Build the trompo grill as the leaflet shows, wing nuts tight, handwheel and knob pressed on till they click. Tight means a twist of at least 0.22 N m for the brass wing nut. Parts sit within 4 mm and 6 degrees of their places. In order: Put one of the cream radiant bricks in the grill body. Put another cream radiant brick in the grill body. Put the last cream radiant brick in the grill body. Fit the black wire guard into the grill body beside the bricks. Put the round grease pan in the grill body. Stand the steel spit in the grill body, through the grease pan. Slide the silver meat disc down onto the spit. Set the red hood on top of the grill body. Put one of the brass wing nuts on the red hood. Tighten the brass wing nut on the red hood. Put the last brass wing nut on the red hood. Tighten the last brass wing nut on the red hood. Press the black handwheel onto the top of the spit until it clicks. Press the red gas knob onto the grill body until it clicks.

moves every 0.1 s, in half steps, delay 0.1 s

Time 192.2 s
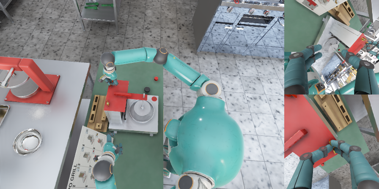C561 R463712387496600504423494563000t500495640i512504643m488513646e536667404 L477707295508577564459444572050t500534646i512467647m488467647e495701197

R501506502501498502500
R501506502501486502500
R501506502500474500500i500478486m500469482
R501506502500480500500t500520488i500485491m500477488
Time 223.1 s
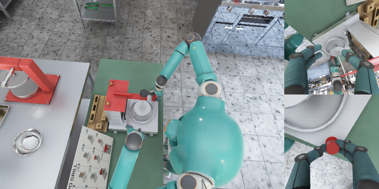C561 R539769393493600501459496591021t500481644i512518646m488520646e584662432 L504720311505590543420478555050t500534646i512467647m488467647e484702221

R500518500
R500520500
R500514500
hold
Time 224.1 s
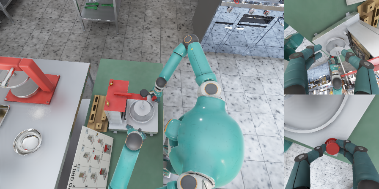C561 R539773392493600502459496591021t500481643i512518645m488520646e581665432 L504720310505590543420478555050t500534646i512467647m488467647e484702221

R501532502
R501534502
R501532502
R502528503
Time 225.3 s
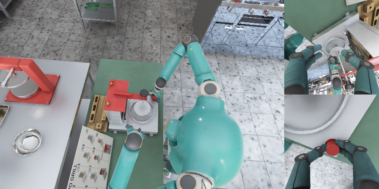C561 R539773392493600502458496591020t500481643i512517645m488521646e582665432 L504720311505590543420478555050t500534646i512467647m488467647e484702222

hold
R503494500
R501496502t500530484i500476490m500474490
Rt500511496i500491497m500491497
Rt500499500i500501500m500501500
Rt500498500i500502500m500502500
Rt500498500i500503500m500503500
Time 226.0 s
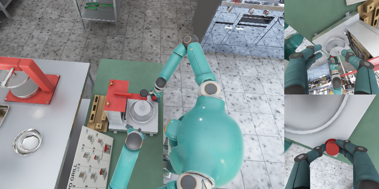C561 R539773393493600501459496591025t500478644i512519646m488523646e582665432 L504720311505590543420478555050t500534646i512467647m488467647e484702221

R503498500t500497500i500504500m500504500
Rt500491500i500511500m500508500
Rt500490501i500513500m500506500
Rt500493501i500509500
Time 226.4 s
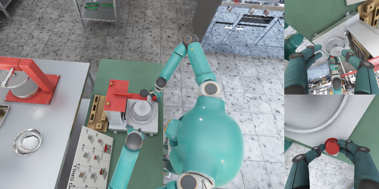C561 R539773393493600501459496591040t500471644i512528646m488529646e582665432 L504720311505590543420478555050t500534646i512467647m488467647e484702221

Ri500504500
R500496500i500500501
R500478500
R500458500
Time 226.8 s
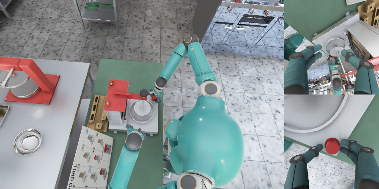C561 R539771393493600501458496591045t500468645i512532647m488530646e583664432 L504720311505590543420478555050t500534646i512467647m488467647e484703221

R502454499e522468499
R502462499
R500480500
hold
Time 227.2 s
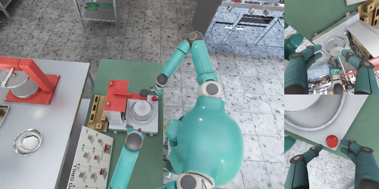C561 R539763392493600501459496591045t500468645i512531647m488530646e587659432 L504720311505590543420478555050t500534646i512467647m488467647e484703222

R500500500
hold
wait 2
R473500508t500491501i500508500m500509501
R445496520t500483501i500517500m500517501
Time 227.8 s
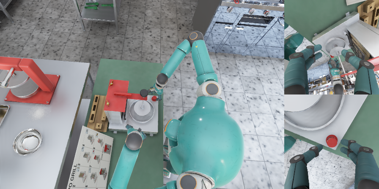C561 R539763393493600501459496591045t500468645i512531647m488530646e586659432 L504720311505590543420478555050t500534646i512467647m488467647e484703222

R426492535t500484500
R420490547
R430482564m500505499
R450474579
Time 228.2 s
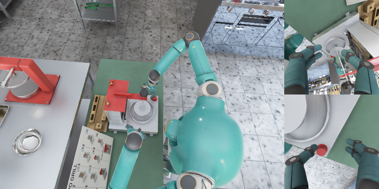C561 R523761401493600501459496591077t500452646i512547647m488546647e579659430 L504720311505590543420478555050t500534646i512467647m488467647e484703222

R476462587e523484500
R499454587
R513452583
R522458574
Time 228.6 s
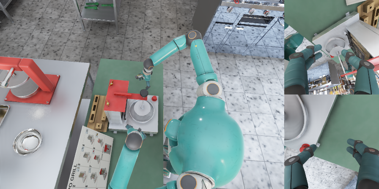C561 R518752420493600502459496591079t500451645i512548647m488548646e587656431 L504720311505590543420478555050t500534646i512467647m488467647e484702221

R520464558500498500500
R516476541
R509488521500500500500
hold
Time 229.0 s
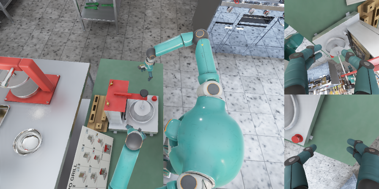C561 R522745431493600501458496591079t500451645i512548647m488548646e594655431 L504720311505590543420478555050t500534646i512467647m488467647e484702221

hold
hold
R500500500
hold
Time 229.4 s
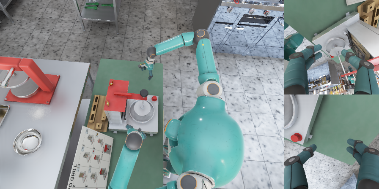C561 R522745432493600501458496591079t500451645i512548647m488548646e594655432 L504720311505590543420478555050t500534646i512467647m488467647e484702221

hold
hold
hold
hold
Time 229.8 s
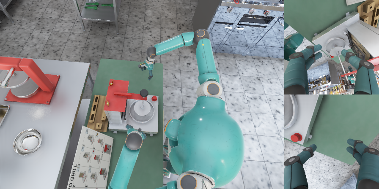C561 R522745432493600501458496591079t500451645i512548647m488548646e594655432 L504720311505590543420478555050t500534646i512467647m488467647e484702221

done
